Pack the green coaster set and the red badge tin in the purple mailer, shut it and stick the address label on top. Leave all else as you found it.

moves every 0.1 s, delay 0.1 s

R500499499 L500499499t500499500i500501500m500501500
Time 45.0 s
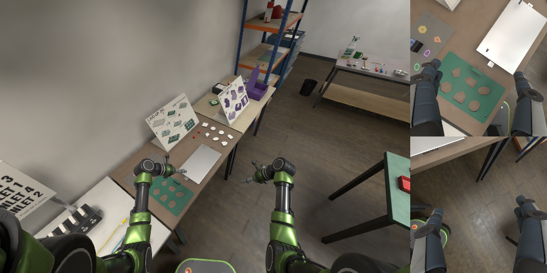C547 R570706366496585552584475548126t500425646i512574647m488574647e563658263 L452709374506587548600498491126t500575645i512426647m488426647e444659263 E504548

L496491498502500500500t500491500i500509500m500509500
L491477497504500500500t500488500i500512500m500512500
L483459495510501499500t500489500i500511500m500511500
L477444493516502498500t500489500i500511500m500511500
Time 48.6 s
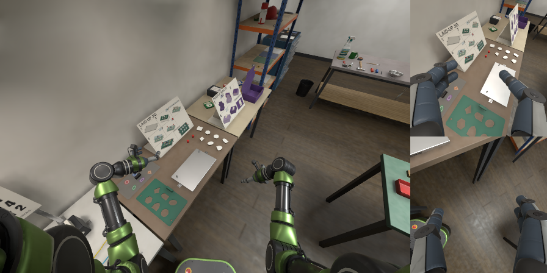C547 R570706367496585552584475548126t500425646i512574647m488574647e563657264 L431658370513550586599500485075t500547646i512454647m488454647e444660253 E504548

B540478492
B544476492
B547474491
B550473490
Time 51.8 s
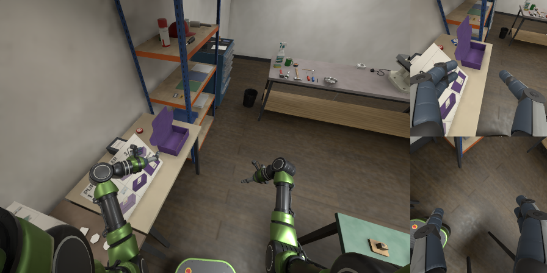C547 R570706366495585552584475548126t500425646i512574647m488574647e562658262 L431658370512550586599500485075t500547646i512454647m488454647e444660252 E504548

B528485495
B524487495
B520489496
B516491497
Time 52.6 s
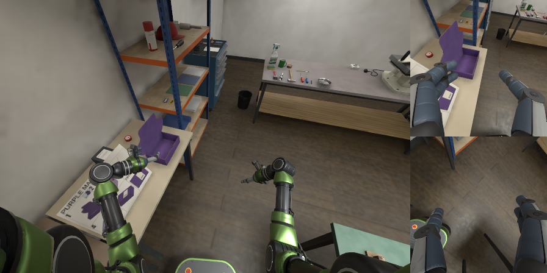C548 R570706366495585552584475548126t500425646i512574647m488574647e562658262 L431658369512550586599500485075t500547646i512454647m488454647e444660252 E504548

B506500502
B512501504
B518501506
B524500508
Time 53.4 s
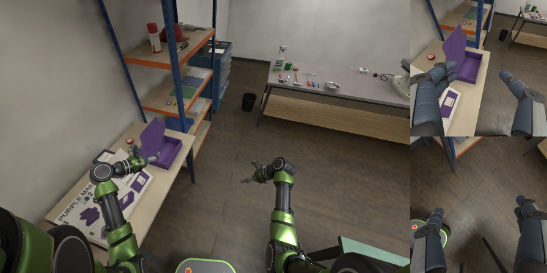C547 R570706367495585552584475548126t500425646i512574647m488574647e562657263 L431658370513550586599500485075t500547646i512454647m488454647e444660253 E504548

B546501516
B550501518
B554501519
B556502520
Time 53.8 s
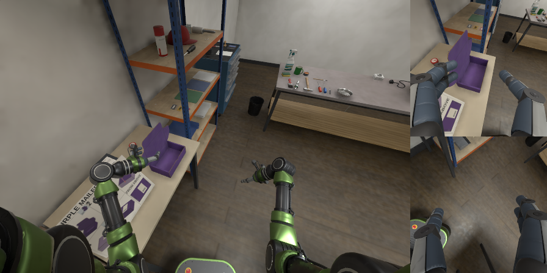C547 R570706367496585552584475548126t500425646i512574647m488574647e563657264 L431658370513550586599500485075t500547646i512454647m488454647e444660254 E504548

B558502520
B560502521
B563502522
B564502522
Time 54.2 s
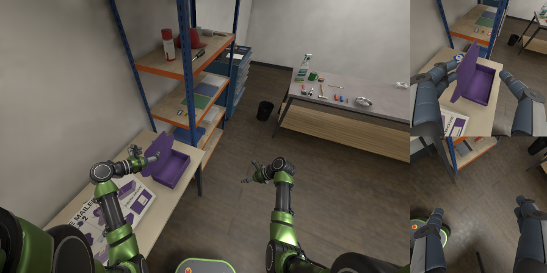C547 R570706367496585552584475548126t500425646i512574647m488574647e563657263 L431658370513550586599500485075t500547646i512454647m488454647e444660253 E504548

B564502522
B564502522
B564502523
B563502522
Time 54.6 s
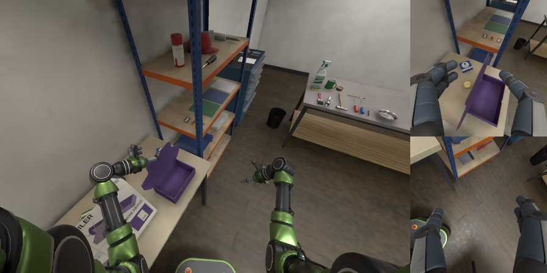C547 R570706366496585552584475548126t500425646i512574647m488574647e562657263 L431658370513550586599500485075t500547646i512454647m488454647e444660253 E504548

B561502522
B559501521
B557501520
B555501519
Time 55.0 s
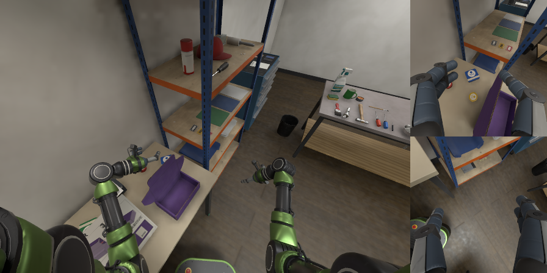C547 R570706366496585552584475548126t500425646i512574647m488574647e563657263 L431658370513550586599500485075t500547646i512454647m488454647e444660252 E504548

B552502518
B548501517
B543501515
B539501514
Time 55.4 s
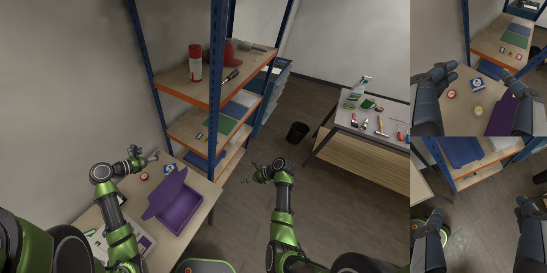C548 R570706366496585552584475548126t500425646i512574647m488574647e562658262 L431658370513550586599500485075t500547646i512454647m488454647e444660252 E504548

B535501512
B530501510
B525500508
B520500507
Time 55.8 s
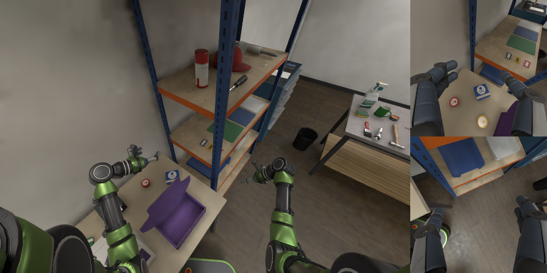C547 R570706366496585552584475548126t500425646i512574647m488574647e563658262 L431658369513550586599500485075t500547646i512454647m488454647e444660252 E504548

B515500506
B509500503
hold
hold
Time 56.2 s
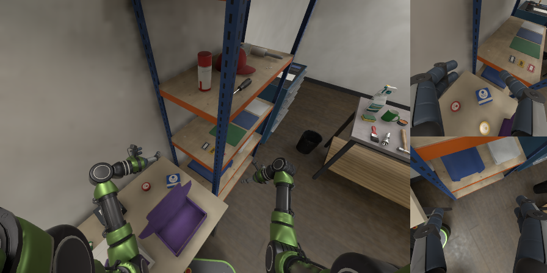C548 R570706366496585552584475548126t500425646i512574647m488574647e563658262 L431658369513550586599500485075t500547646i512454647m488454647e444660251 E504548

hold
hold
hold
hold
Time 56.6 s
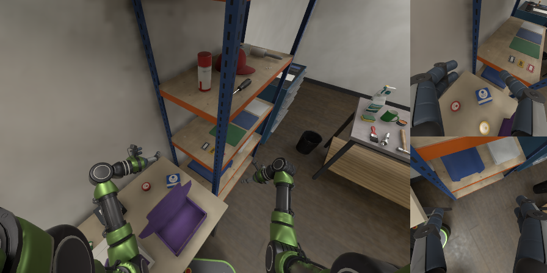C547 R570706367496585552584475548126t500425646i512574647m488574647e563658264 L431658370513550586599500485075t500547646i512454647m488454647e444660253 E504548

hold
hold
hold
hold
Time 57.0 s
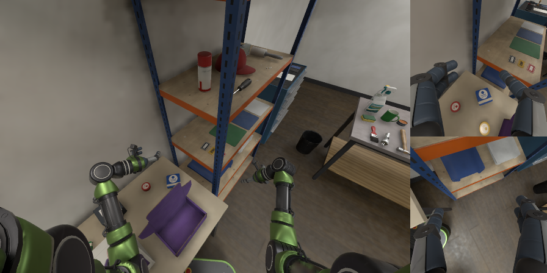C547 R570706366496585552584475548126t500425646i512574647m488574647e563657263 L431658370513550586599500485075t500547646i512454647m488454647e444660252 E504548

E510504
E535513
E569526
E600538
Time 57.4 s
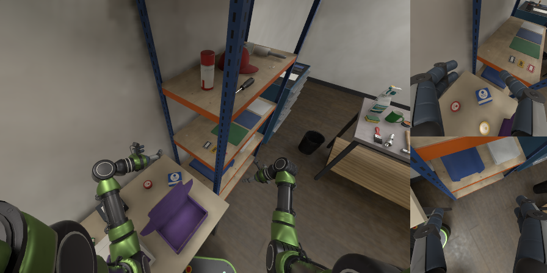C548 R575706364497585552586475545126t500425646i512574647m488574647e564657261 L436658373516550585598500482075t500547646i512454647m488454647e445660255 E506549

E617544
E614543
E591534
hold
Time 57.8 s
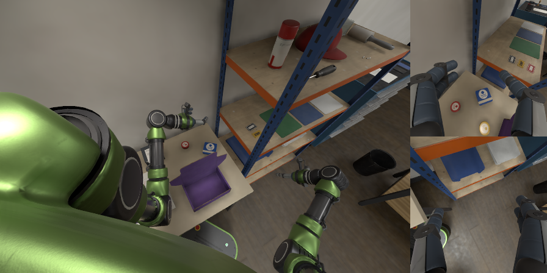C558 R622703324519585548597475505126t500425646i512574647m488574647e569655234 L500655389550550571582500442075t500547646i512454647m488454647e459657278 E530558

hold
hold
hold
hold
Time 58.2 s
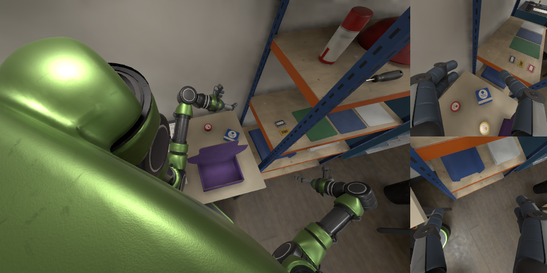C562 R636702300528585544596475487126t500425646i512574647m488574647e568654223 L528654388562550560570500428075t500547646i512454647m488454647e467656287 E541562

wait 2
L495512502499500502500
L489527505498501504500
L482545509495502507500
L478556511493503511500
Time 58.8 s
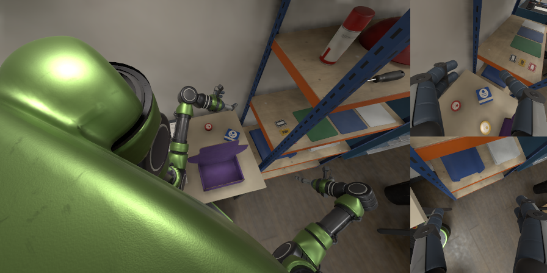C562 R637702300528585544596475487126t500425646i512574647m488574647e568654223 L528657388562551560569501428075t500547646i512454647m488454647e467656287 E541562

L475564513490504514500
L474567514488504518500
L474569514487504520500
L474569514487505521500
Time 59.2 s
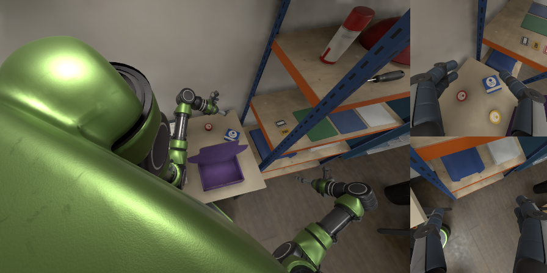C562 R637702300528585544596475487126t500425646i512574647m488574647e568654223 L521676392556564552566503425075t500547646i512454647m488454647e468656292 E541562

L474569514487505521500
L475569513487505520500
L476567513488504518500
L479565512490503515500
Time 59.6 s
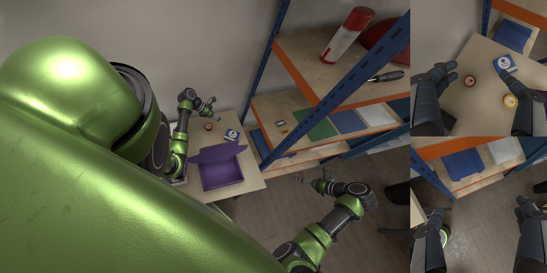C562 R637702300528585544596475487126t500425646i512574647m488574647e568654222 L513698396543581540561506421075t500547646i512454647m488454647e469654302 E541562

L483557510493502511500
L488548507495501508500
L492531504497501505500
hold
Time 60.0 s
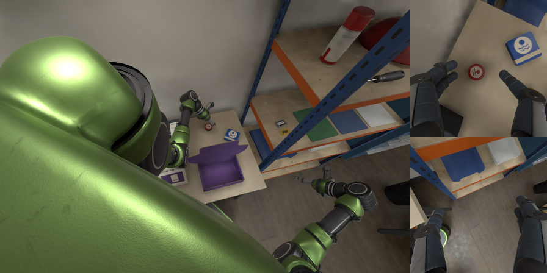C562 R636702300528585544596475487126t500425646i512574647m488574647e568654222 L507717400533589530558506419075t500547646i512454647m488454647e470651312 E541562

L498505500
hold
hold
hold
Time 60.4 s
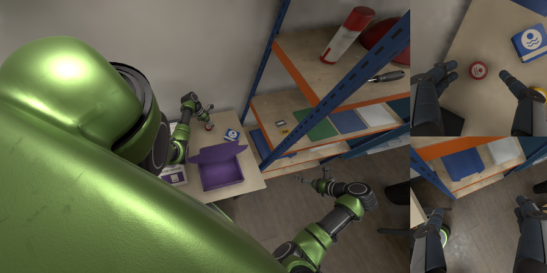C562 R636702300528585544596475487126t500425646i512574647m488574647e568654222 L506722400531591529557507418075t500547646i512454647m488454647e470651315 E541562

hold
L499510499
L498521499
L497531500
L497534500
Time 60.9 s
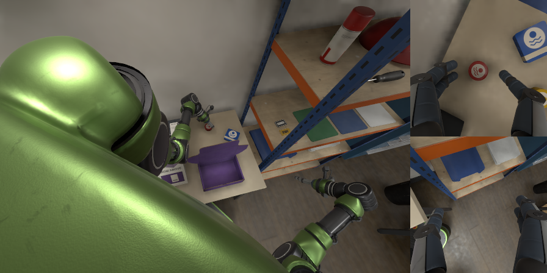C562 R636702300528585544596475487126t500425646i512574647m488574647e568654222 L506725400531591529557507418075t500547646i512454647m488454647e470650315 E541562

L499535501
L501535502
L502530502
L503523502
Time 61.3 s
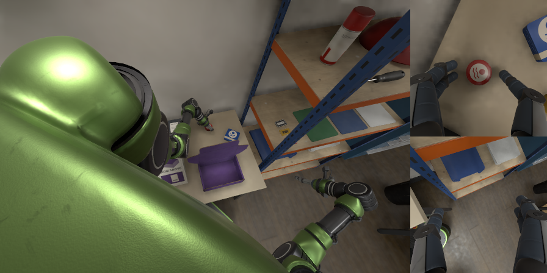C562 R637702300528585544596475487126t500425646i512574647m488574647e568654222 L505736401531591529557506418075t500547646i512454647m488454647e470648320 E541562

L502514500
hold
hold
hold
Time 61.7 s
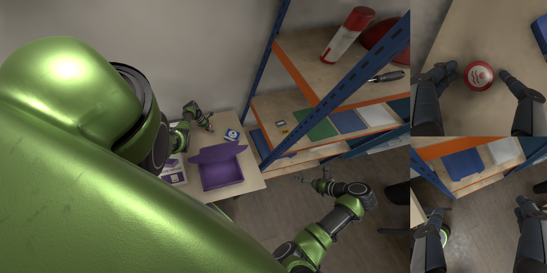C562 R636702300528585544596475487126t500425646i512574647m488574647e568654222 L506741401531591529557507418075t500547646i512454647m488454647e471646325 E541562

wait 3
Rt500508500i500492500m500492500 Lt500492500i500508500m500508500
Rt500505501i500499500m500499500 Lt500489500i500512500m500512500
Rt500505502i500496501m500496501 Lt500488500i500512500m500512500
Rt500503499i500496499m500496499 Lt500488500i500512500m500512500
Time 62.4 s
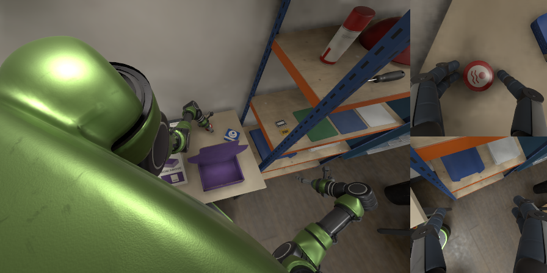C562 R636702300528585544596475487121t500431646i512569647m488569647e568654222 L506741401531591529557507418063t500541646i512460647m488460647e471646325 E541562

Rt500502499i500496500m500496500 Lt500488500i500512500m500512500
Ri500497499m500497499 Lt500498499i500501499m500502499
Rt500501500i500500499m500500499 Lt500494498i500501499m500506498
Rt500504501i500497501m500497501 Lt500490496i500504498m500509497
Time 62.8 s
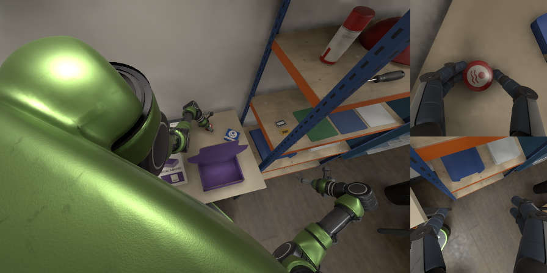C562 R636702300528585544596475487116t500433646i512566647m488566647e568654222 L506741402531591529557507418048t500534646i512471647m488466648e471646325 E541562

Rt500503500i500498500m500498500 Lt500490498
Ri500497501m500497501 Lt500489498i500507499m500513498
Rt500506501i500494501m500494501
Rt500501500i500499500m500499500
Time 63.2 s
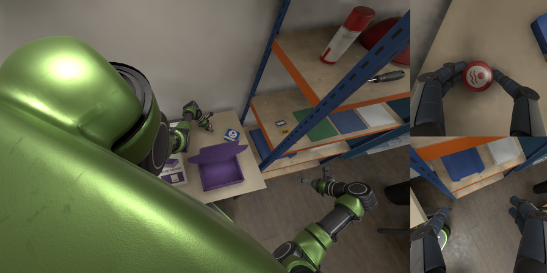C562 R636702300528585544596475487109t500436646i512563647m488563647e568654222 L506742401531591529557507418047t500532645i512471646m488466646e471646325 E541562

R494494499501501500500t500505501i500497500m500497500 Li500506499
R485483499502503501500t500497499i500503499m500503499 L499498499
R472470499505506502500 L499494499
R460458499508509502500 L499487499
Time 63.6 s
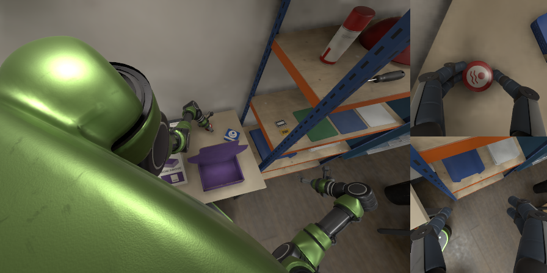C562 R634700300528585544596476485105t500438646i512561647m488561647e566654221 L506741401531591529557507418047t500533645i512471646m488466647e471646325 E541562

R452450498511513503500 L500477498500499500500
R447445498514516504500 L502467498501496500500
R445443498516518505500 L505456496500492500500
R445442498517519506500 L509445495500487500500
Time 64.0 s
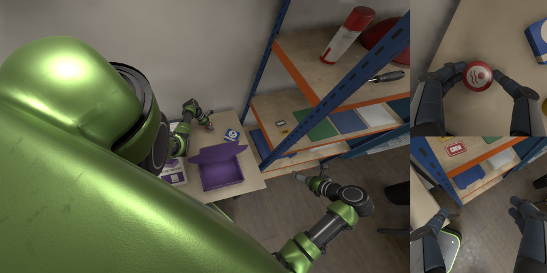C562 R620685300533581549593481470110t500436646i512563647m488563647e556656214 L506735401530591530559507419047t500533645i512471646m488466647e471648321 E541562

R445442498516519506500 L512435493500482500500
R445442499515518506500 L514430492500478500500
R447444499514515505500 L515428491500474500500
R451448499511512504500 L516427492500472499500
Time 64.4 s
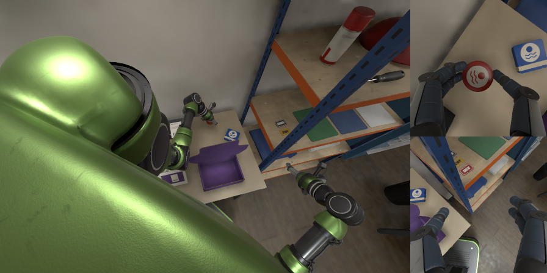C562 R602665300539574555585494447110t500436646i512563647m488563647e542656200 L510713400522591535575507435047t500533645i512471646m488466647e471653307 E541562

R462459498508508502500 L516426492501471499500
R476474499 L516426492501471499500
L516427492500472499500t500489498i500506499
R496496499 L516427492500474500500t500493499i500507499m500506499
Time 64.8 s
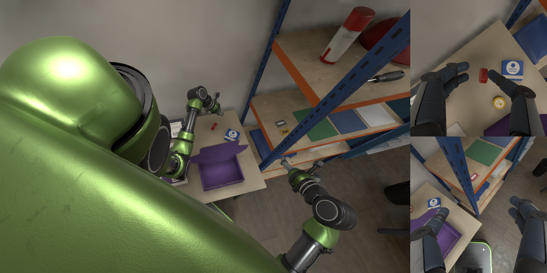C562 R593655300542571557581499441110t500436646i512563647m488563647e540655195 L514693399512591541590507457030t500523643i512476645m488477645e471655301 E541562

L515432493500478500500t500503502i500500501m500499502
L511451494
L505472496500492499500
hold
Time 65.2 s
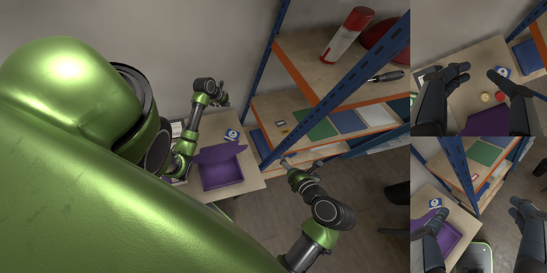C562 R592654300542571557581500441110t500436646i512563647m488563647e540655194 L518674397503591542597507478030t500524645i512477646m488477647e473654301 E541562

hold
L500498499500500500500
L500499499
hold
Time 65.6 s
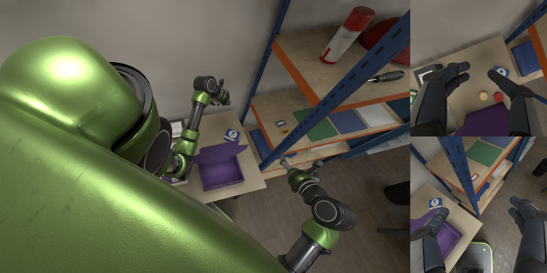C562 R592654300542571557581500441110t500436646i512563647m488563647e540655194 L519673397503591542598507479031t500525645i512477646m488476647e474654301 E541562

L495501498t500506501i500493501m500494500
L482506495499499500500t500515501i500485501m500485500
L465513492499499501500t500522500i500478500m500478500
L447520489497499501500t500526500i500474500m500474500
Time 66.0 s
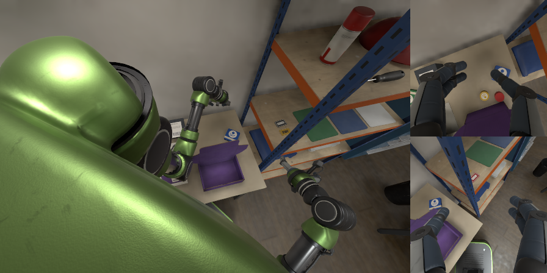C562 R592655300542571557581500441110t500436646i512563647m488563647e540655194 L516674396502591542598507480050t500534646i512467647m488468647e473654301 E541562

L435525486496498502500t500526499i500473499m500473499
L428527485495498503500
L426529484494497504500i500490499m500490499
L425529484493497504500
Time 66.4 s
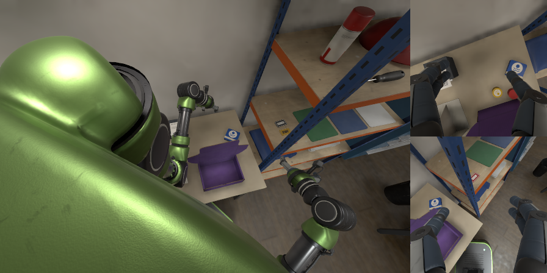C562 R592654300542571557581500441110t500436646i512563647m488563647e540655195 L497681392500592538598508481106t500562646i512439647m488439647e469656294 E541562

L425529485493496505500
L425529485492496505500
L425530484492496506500
L424530484492496506500
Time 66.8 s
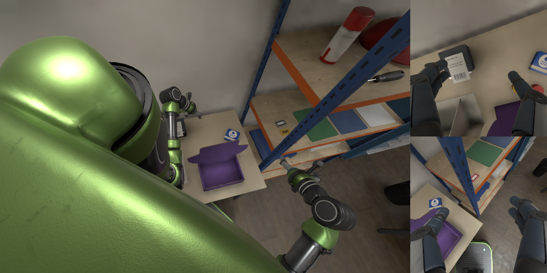C562 R592655300542571557581500441110t500436646i512563647m488563647e540655195 L474691388495595531598511484109t500564645i512437646m488438646e467656290 E541562

L424530484491496506500
L424530484491496505500
L425530485491496505500
L425530484492496505500
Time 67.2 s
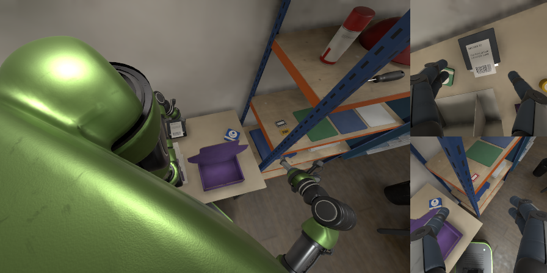C562 R592654300542571557581500441110t500436646i512563647m488563647e540655195 L450700383489597522598515487109t500564645i512437646m488438646e465656291 E541562

L426531484492496505500
L425531484493497505500
L426532484494497505500
L428532485495498504500
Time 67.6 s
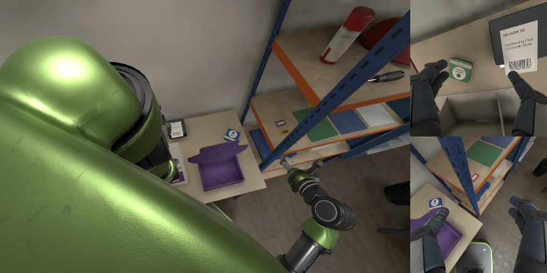C562 R592654300542571557581500441110t500436646i512563647m488563647e540655195 L427710378484598513598518489109t500564645i512437646m488438646e460655296 E541562

L434532486496498503500
L445531488496498503500
L458527490
L474518493
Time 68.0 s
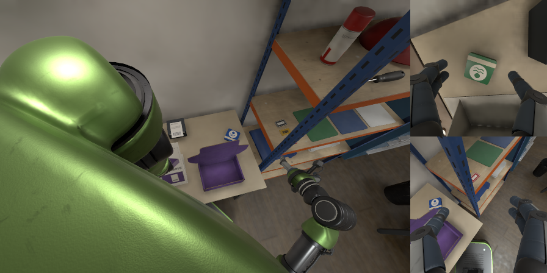C562 R592654300542571557581500441110t500436646i512563647m488563647e540655195 L408720374481598508597520490109t500564645i512437646m488438646e453653302 E541562

hold
hold
hold
hold
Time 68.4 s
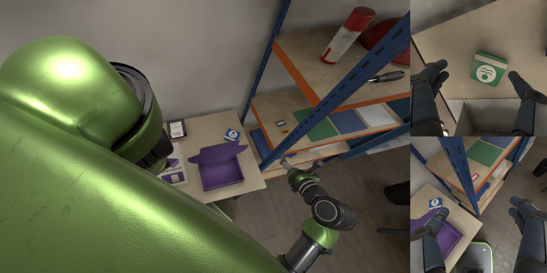C562 R592654300542571557581499441110t500436646i512563647m488563647e540655195 L403724373479598507597521490109t500564645i512437646m488438646e450652304 E541562

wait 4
L501498499
hold
hold
L501499499
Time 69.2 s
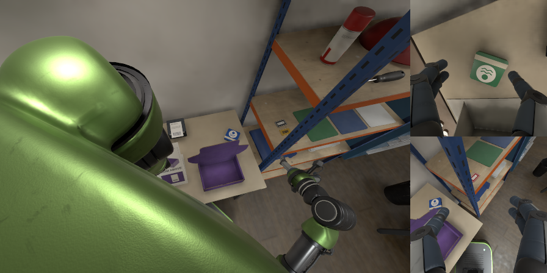C562 R592654300542571557581499441110t500436646i512563647m488563647e540655195 L403724373479598507597521490109t500564645i512437646m488438646e450652304 E541562

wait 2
L502515491499507493500
L503529484497513486500
L504538481497515483500
L503538483497513485500
